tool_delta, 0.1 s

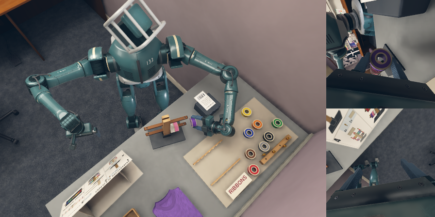R -397 1052 320, 0 100 0, -98 0 -19, 110. L 165 1179 446, -73 52 43, 19 77 -61, 57. Base. Camera 1274, -1 91 41, 100 1 0

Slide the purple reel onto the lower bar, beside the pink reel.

R500500500 L490498510503495498494 B500500500
